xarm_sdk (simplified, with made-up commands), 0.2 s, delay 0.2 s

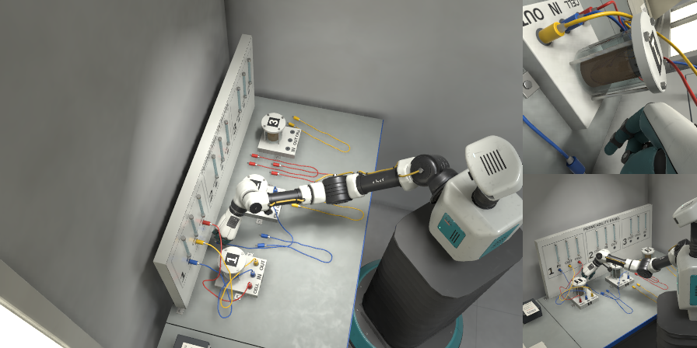R 629 -491 65, 34 -32 -88, 69 72 0, 14, tips 15 27 124, 15 68 126, 6 44 75, -10 40 66, -21 39 59. Base. Camera 894 278 1762, -26 -46 -85, -86 51 -1
arm.set_servo_cartesian([629.0, -490.5, 64.7, 180.0, 27.9, 136.1])
arm.set_gripper_position(121)
arm.move_thumb(15.4, 27.1, 124.2)
arm.move_index(14.8, 67.9, 125.7)
arm.move_middle(6.2, 43.5, 74.6)
arm.move_ring(-9.9, 39.9, 66.0)
arm.move_little(-21.3, 39.0, 59.5)
base.move(0.0, 0.0, 0.0)

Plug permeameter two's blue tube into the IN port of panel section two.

arm.set_servo_cartesian([636.9, -496.5, 22.2, 180.1, 28.3, 136.2])
arm.set_gripper_position(120)
arm.move_thumb(15.3, 27.2, 124.2)
arm.move_index(14.5, 68.1, 125.7)
arm.move_middle(6.1, 43.5, 74.6)
arm.move_ring(-9.9, 39.9, 66.2)
arm.move_little(-20.9, 39.1, 59.0)
